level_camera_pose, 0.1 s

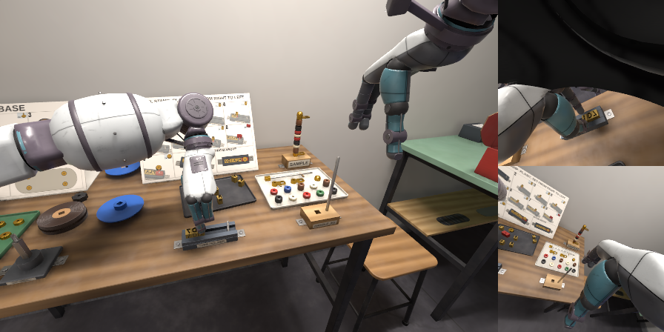R 231 140 385, 0 100 0, 3 0 100, 119, tips 21 -14 152, 30 130 154, 6 130 155. L -114 363 392, -1 100 -1, -34 1 94, 6, tips 21 -39 153, 24 -75 155, 9 -56 79. Camera 423, 0 48 88, 100 0 0
R558535346500600500503500600119t500500500i500500500m500500500 L471591348499600499466501594006t500500500i500500500m500500500

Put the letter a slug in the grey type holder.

L473588354499600499448501585007i500498500m500501506
